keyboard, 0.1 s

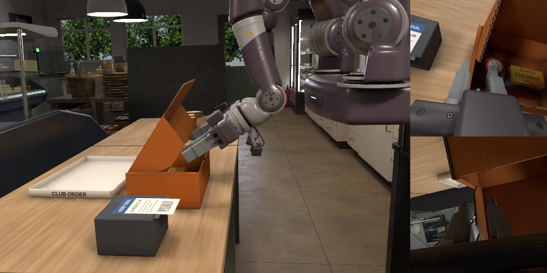R -27 216 1075, -89 44 14, -17 -4 -98, 28. L -43 216 847, -83 55 7, 5 -5 100, 28. Base. Camera 351, -1 21 98, 100 3 0

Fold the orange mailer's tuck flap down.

R> d7 r1 w2 l3 L> d2 r2 s13 l1
